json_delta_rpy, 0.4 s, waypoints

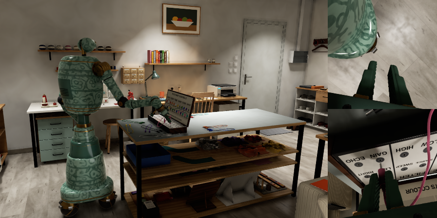R 318 -716 890, 51 -29 -81, 50 87 0, 11. L 106 260 554, -19 0 -98, -1 100 0, 20. Base. Camera -1311 -1936 1404, 77 60 -20, 62 -79 1

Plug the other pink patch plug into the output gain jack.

{"right": {"position": {"x": 1.1, "y": -1.1, "z": -8.8}, "rotation": {"roll": 0.1, "pitch": 0.2, "yaw": 0.0}, "grip": 0.00}, "left": {"position": {"x": 0.0, "y": 0.1, "z": 0.0}}}
